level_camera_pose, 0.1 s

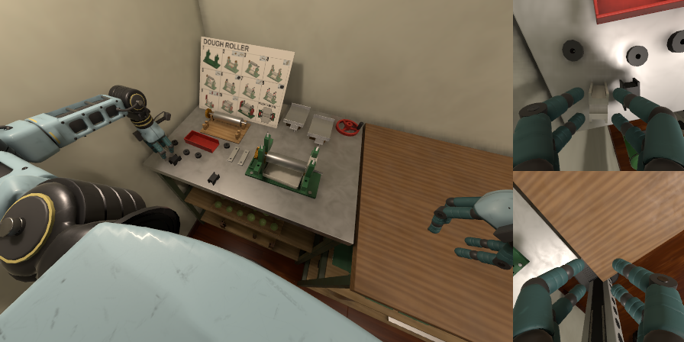R 385 344 82, 0 100 0, 52 0 -86, 32, tips 19 -24 131, 19 24 131, -19 24 131, -19 -25 131. L -368 515 444, 0 100 0, 80 0 -60, 33, tips 19 25 131, 19 -25 131, -19 -25 131, -19 25 131. Base. Head 29 56. Camera 559, 0 83 56, 100 0 0
R596586271500600500552500414032t500500500i500500500m500500500r500500500 L408629361500600500580500440033t500500500i500500500m500500500r500500500 B500500500 E500500

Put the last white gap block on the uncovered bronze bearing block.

Rt500499500m500501500r500499499 L408628361i500500501r500499500
